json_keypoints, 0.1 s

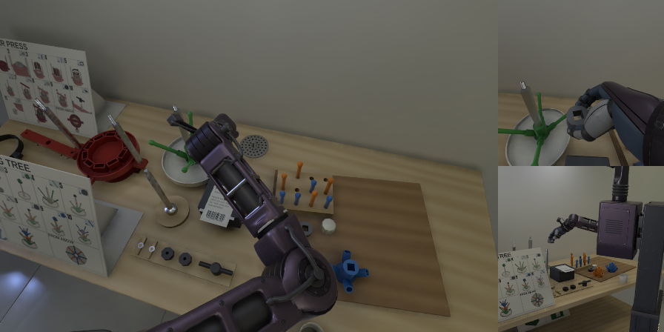R 536 -357 241, 42 36 -83, 66 -75 1, 33, tips 13 16 104, 20 61 106, 6 63 105, -9 35 47, -18 35 43. Base. Camera 78 -372 747, 56 -9 -83, -23 -97 -5
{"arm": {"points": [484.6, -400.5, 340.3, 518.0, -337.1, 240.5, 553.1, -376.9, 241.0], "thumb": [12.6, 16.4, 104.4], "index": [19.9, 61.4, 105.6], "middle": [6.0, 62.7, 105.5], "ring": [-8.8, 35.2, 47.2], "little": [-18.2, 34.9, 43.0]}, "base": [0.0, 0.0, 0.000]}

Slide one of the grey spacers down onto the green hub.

{"arm": {"points": [530.7, -371.3, 369.0, 566.7, -311.9, 269.3, 593.0, -339.5, 269.6], "thumb": [13.8, 37.6, 99.0], "index": [18.8, 52.0, 103.7], "middle": [5.5, 51.3, 102.1], "ring": [-8.5, 35.1, 47.2], "little": [-17.7, 34.1, 43.8]}, "base": [0.0, -0.2, 0.000]}
